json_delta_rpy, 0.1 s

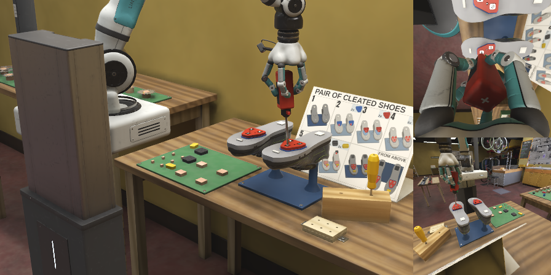R 489 -238 350, 0 0 -100, 56 -83 0, 38, tips 0 -28 144, 27 -15 145, 24 17 143, 7 23 138, -20 5 140. Base. Camera -801 -1197 809, 66 66 -35, 70 -71 -2

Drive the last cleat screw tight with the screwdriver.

{"arm": {"grip": 0.15}}
